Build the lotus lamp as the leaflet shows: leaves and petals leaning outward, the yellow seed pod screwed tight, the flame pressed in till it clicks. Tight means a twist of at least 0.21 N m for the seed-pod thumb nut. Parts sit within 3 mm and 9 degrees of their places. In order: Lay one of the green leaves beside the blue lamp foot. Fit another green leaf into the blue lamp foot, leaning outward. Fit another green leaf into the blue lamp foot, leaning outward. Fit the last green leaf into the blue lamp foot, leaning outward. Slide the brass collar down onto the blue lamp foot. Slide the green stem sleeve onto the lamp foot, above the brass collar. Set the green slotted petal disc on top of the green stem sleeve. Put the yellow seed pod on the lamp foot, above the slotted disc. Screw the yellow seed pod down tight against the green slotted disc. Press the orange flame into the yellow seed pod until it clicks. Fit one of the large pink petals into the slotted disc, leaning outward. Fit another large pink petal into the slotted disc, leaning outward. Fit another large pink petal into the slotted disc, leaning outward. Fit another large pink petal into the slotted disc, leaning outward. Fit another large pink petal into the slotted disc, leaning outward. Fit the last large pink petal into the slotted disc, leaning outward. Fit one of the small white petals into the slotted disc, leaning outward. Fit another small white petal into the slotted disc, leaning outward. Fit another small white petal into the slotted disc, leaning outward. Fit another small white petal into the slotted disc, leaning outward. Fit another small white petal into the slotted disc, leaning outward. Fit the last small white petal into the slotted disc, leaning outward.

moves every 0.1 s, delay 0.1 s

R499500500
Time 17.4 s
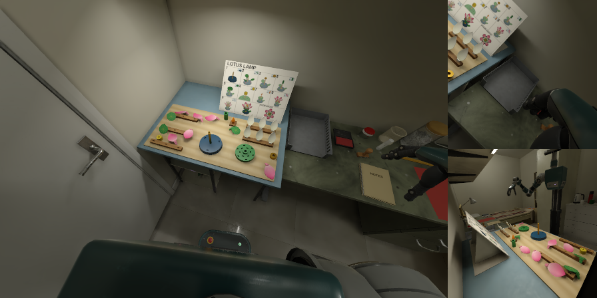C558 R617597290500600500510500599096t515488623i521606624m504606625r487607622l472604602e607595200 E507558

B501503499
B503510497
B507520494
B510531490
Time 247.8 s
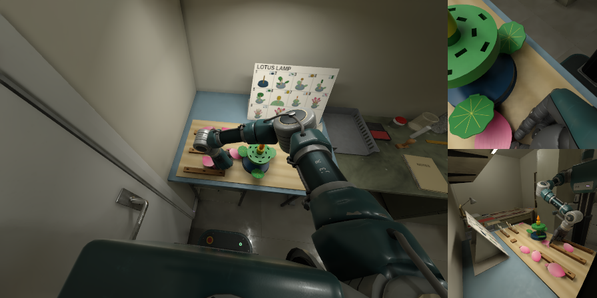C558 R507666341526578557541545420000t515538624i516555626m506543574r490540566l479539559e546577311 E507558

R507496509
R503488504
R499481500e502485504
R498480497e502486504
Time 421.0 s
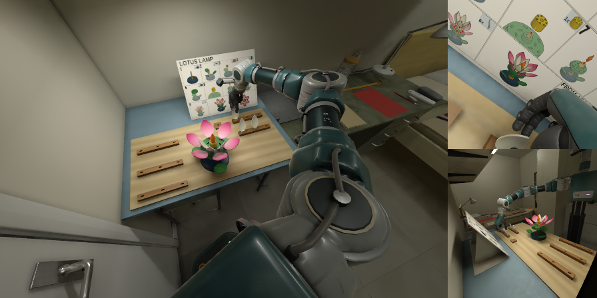C556 R514636408513594468470535589019t515530625i524564625m506564625r490540566l479539560e563562336 E463555

Rt500506500i500496500m500495500
Rt500505500i500496500m500495500
Rt500505500i500496500m500495500
Rt500505500i500495500m500495500
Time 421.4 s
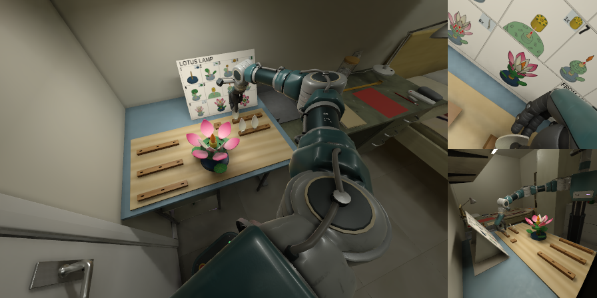C556 R514636408513594468470535589007t515537625i524559625m506557625r490540566l479539560e563562336 E463555

Rt500505500i499495500m500495500
Rt500504500i499495500m500495500
Rt500501499i500495500m500500499
Rt500506498i500499499m500498498
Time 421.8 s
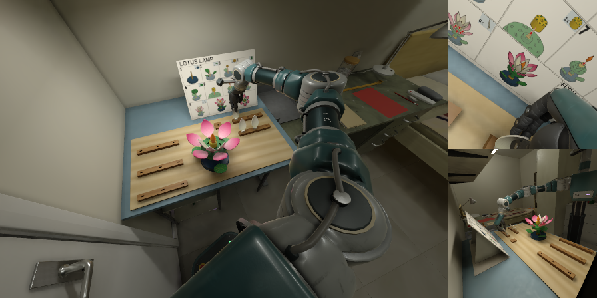C556 R514636408513594468470535589000t515540625i524554626m507553626r490540566l479539560e563562336 E463555

Rt501512495i499498498m499495497r500500498l500500498
Rt502517494i498496498m499492497r500500497
Ri498494498r500500497l501500497
Rt501514495r500500497
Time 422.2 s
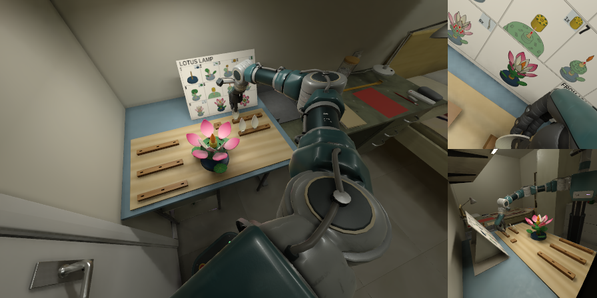C556 R514636408513594468470535589000t515542624i523554625m506553626r490540564l479539558e563562336 E463555

Rr500500497l501501497
Rr500500497
hold
R500498499r500501497l500500498
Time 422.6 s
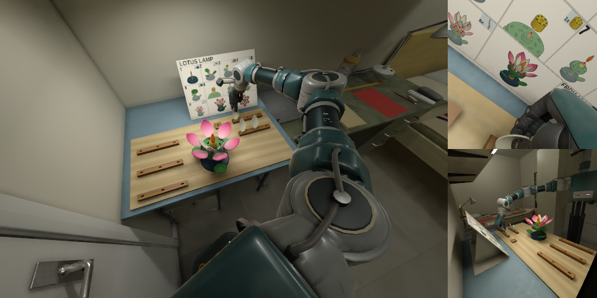C556 R514636408513594468470535589000t515542624i523553625m506553626r490540560l479540555e563562336 E463555

R500494498
R499488498
R498476496500499500500r499501498l500501498
R497464494500497500500
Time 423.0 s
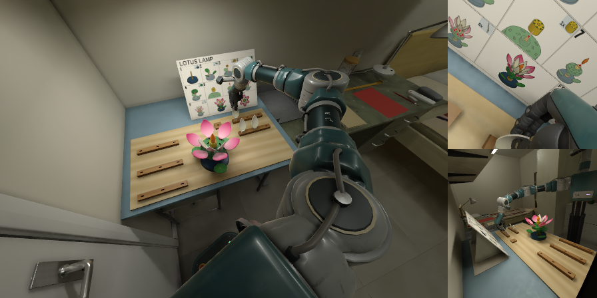C556 R513633407513594468470535589000t515542624i523554625m506553626r491541558l479540553e563562336 E463555

R495452491501494500500
R493446488502492500500m500493496r500502499l500501499
R491444484502491501500
R489447480501491501500e508485497
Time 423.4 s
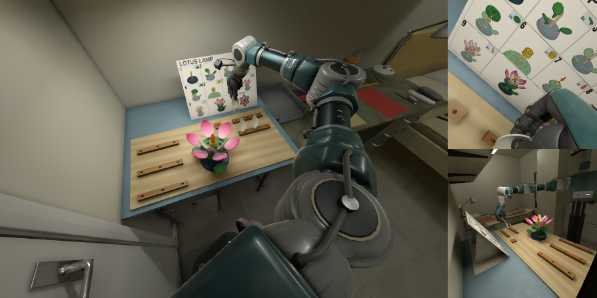C556 R511613404515595471462532587000t515542624i523554625m507553625r490543556l478542551e567556334 E463555

R485458473501490501500e507486495
R479470465501490501500
R475484456501490500500
R470493449502490501500
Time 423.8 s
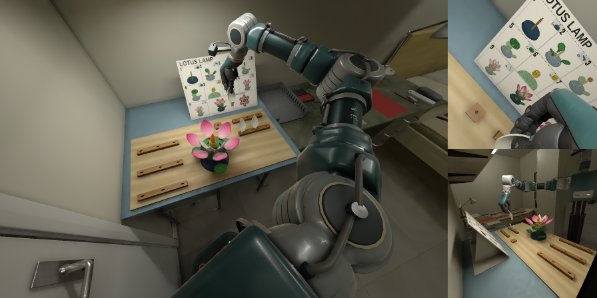C556 R504597392517596476449530581000t515542624i523554625m507553625r490543556l478542551e572551332 E463555

R469499446501490501500
R469500445501490501500
R468501446501490502500
R468504447501490502500e496498502
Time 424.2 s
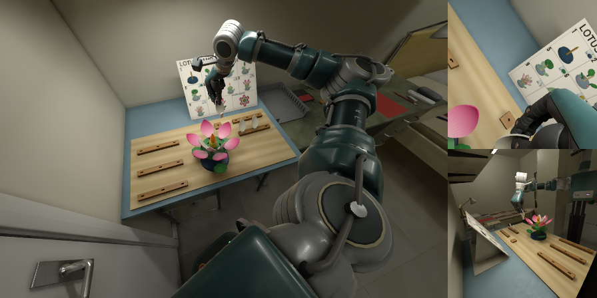C555 R491596370520596482437527573000t515542624i523554625m507553625r490543556l478542551e574552331 E463555

R471510452501491502500
R476516458500492501500
R484522470500494501500
R490523482500496501500
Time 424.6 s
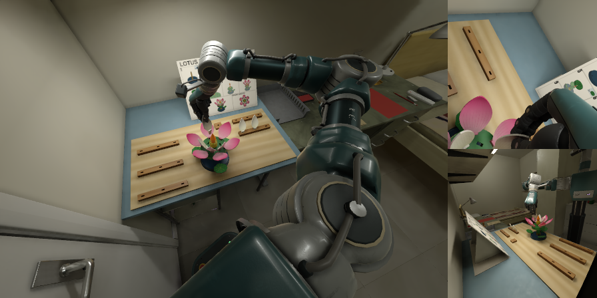C555 R480602351520597485428525565000t515542624i523554625m507553625r490543556l478542551e572552333 E463555

R496519492
R499513496
hold
R500501499
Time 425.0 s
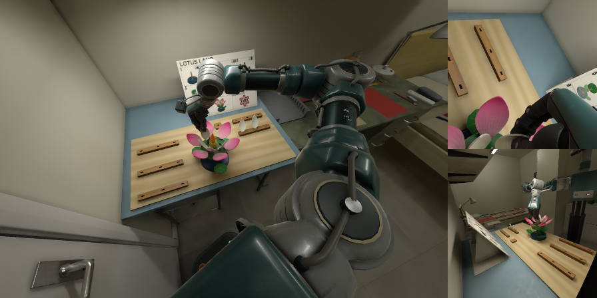C555 R479609348520597486426524563000t515542624i523554625m507553625r490543556l478542551e570555333 E463555

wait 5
R500500499
hold
hold
hold
R499501499499496499500
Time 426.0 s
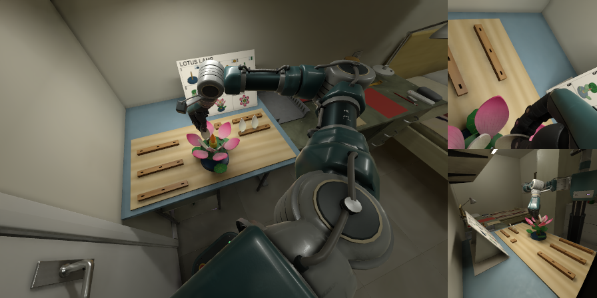C555 R479609348519597486426524563000t515542624i523554625m507553625r490543556l478542551e570555333 E463555

R498502499498492497500
R498503499
R498503499
R500504498500499500500
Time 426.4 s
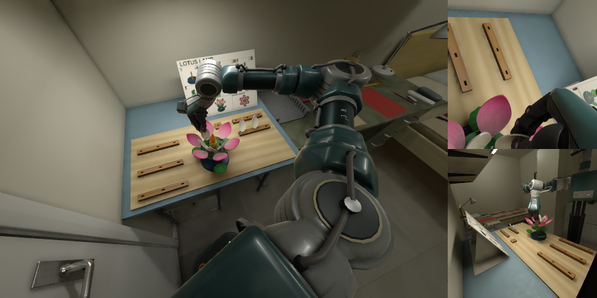C555 R479611348523596485423527557000t515542624i523554625m507553625r490543556l478542551e569555334 E463555

R500504498
R500503498
hold
hold
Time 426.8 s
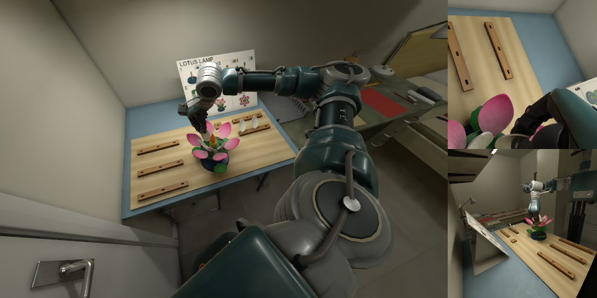C555 R478612348523596485422527556000t515542624i523554625m507553625r490543556l478542551e569556334 E463555

hold
R500501499
R500504499
R500506498
R500506498
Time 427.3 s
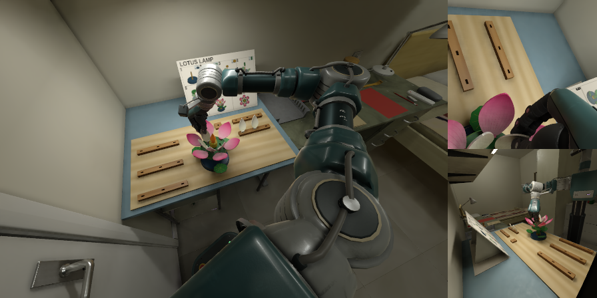C555 R479613348523596485422527556000t515542624i523554625m507553625r490543556l478542551e569556334 E463555

hold
hold
R500500498
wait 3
Rt500507498i500497499m499496498
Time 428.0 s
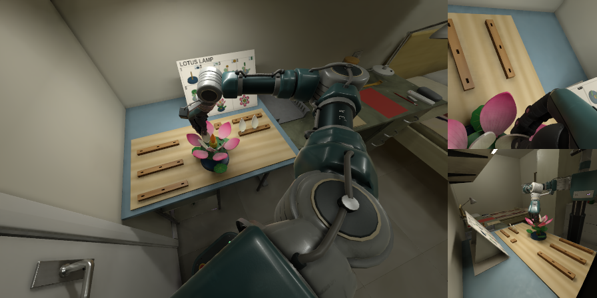C555 R479615348523596486422527556000t515542624i523554625m507553625r490543556l478542551e569556334 E463555

Rt501500500i500499500m500499500
Rt500499500i500501500m500501500
Rt500499500i499502500m500502500
Rt500499500i500503500m500503500
Rt500498500i500503500m500503500
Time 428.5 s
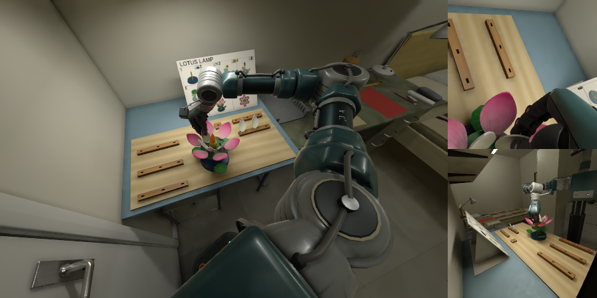C555 R479615348523596485422527556000t515539625i523555625m507554625r490543556l478542551e569556334 E463555

Rt500491500i500508500m500508500r500498504l500499503
Rt500491500i500508500m500508500
Rr500498507l501498506
Ri501502500r500500504l500499503
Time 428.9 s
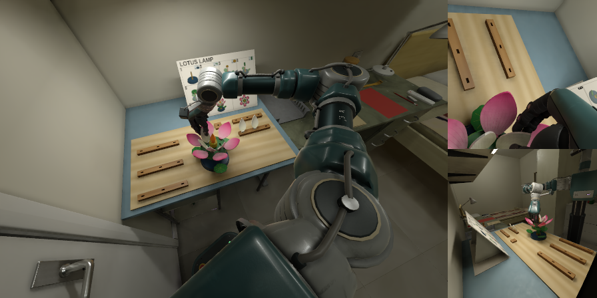C555 R479615348523596485422527556014t515533625i523562625m507562625r490541559l478541553e569556334 E463555

Rr500500504l500500503
Rl500500502
Rr500500502
R499499499r500500502
R497497498l501500501
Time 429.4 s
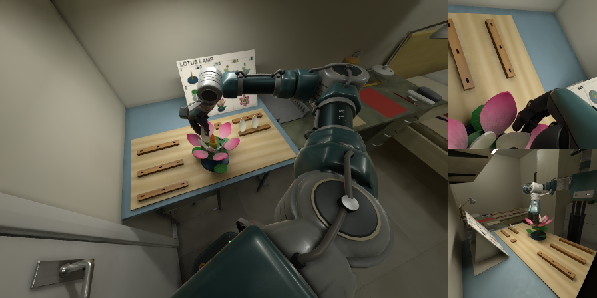C555 R479615348523596485422527556019t515530625i524564625m507564625r490541564l478540558e569556334 E463555

R495494496r500499501
R492488495500501500500l500499501
R490480496500502500500l500499501
R497476503500504500500
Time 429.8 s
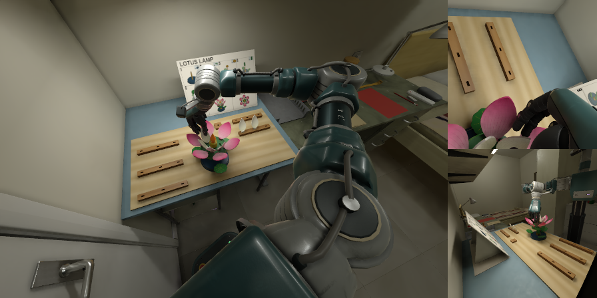C555 R477612347523596485422527557019t515530625i524564625m507564625r490540566l479540559e567556335 E463555

R510477513500507499500
R525482524499510499500
R537489533498512499500
R543494538498513499500
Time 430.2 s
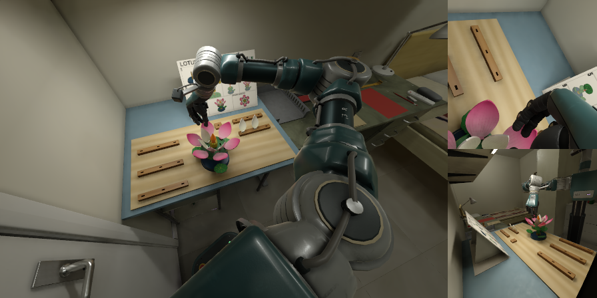C555 R480603353522596483428528564019t515530625i524564625m507564625r490540566l479539560e570554334 E463555

R545497539499514498500
R544499539499514498500
R544500539499513498500
R542506536499513499500
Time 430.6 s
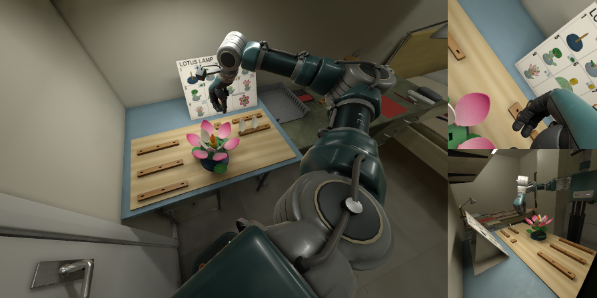C555 R499602370520595476443531576019t515530625i524564625m507564625r490540566l479539560e578554328 E463555

R538514532499513499500
R531525526499513499500
R524536520499512499500e501501500
R517539514500510499500e500501501
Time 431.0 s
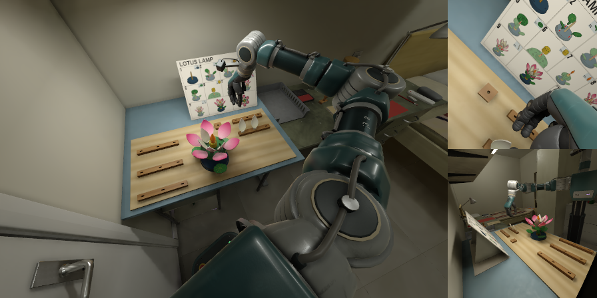C555 R514608384515594470459534585019t515530625i524564625m507564625r490540566l479539560e581555326 E463555

R511535508500508499500
R506526504500505500500
R502516501
R500508499501501500500
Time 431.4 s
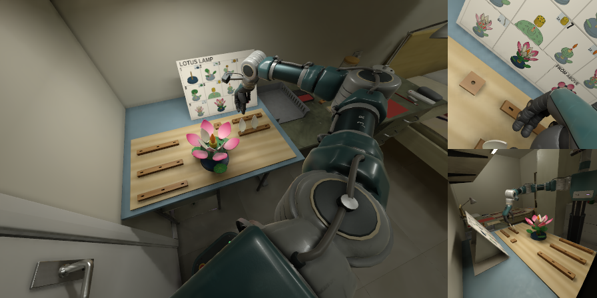C556 R520623389512593467470536589019t515530625i524564625m507564625r490540566l479539560e581556326 E463555

hold
hold
hold
R500504496
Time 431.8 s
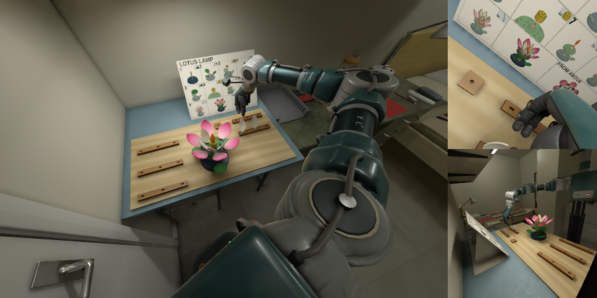C556 R520625390512594467471535589019t515530625i524564625m507564625r490540566l479539560e581557326 E463555

R501510494
R502517491
R502520490500500499500
R502519491
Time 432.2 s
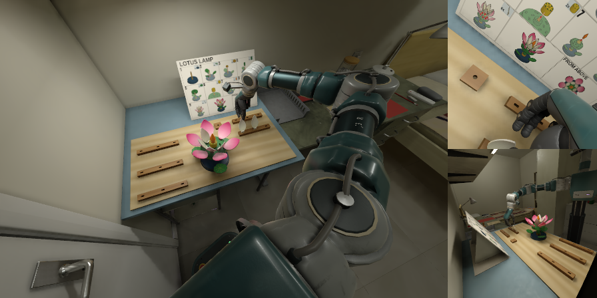C556 R521631387512594467471535589019t515530625i524564625m507564625r490540566l479539560e581557326 E463555

R501515493
R501509495
R501505497
hold
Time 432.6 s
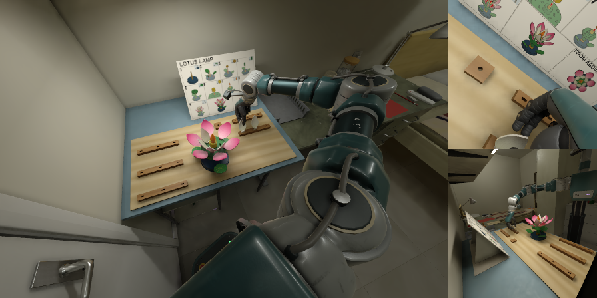C556 R521636385513593467471535589019t515530625i524564625m507564625r490540566l479539560e582559325 E463555

hold
hold
Rt500507500i500495500m499494500
hold
Rt500507500i500495500m500494500
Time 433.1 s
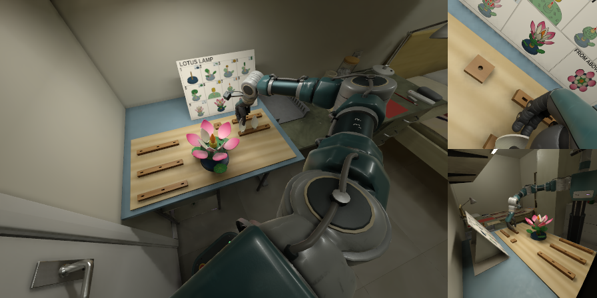C556 R521637385513593467471535589013t515533625i524562625m506561626r490540566l479539560e582559325 E463555

Rt500506500i500495500m500494500
Rt500506500i500495500m500494500
Rt500505500i500495500m500494500
Rt500502499i500494500m500498499
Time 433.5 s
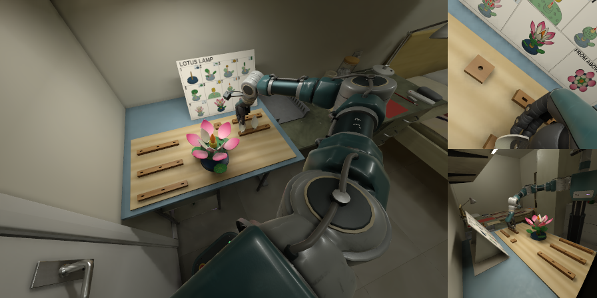C556 R521637385513594467471535589000t515540625i524555626m506554626r490540566l479539560e582559325 E463555

Rt500505498i499499499m500497498
Rt501511496i499497498m500496497r500500498l500501498
Rt501517494i498496498m499493497r500500497l501500497
Ri499494498m499493497r500500497l501501497
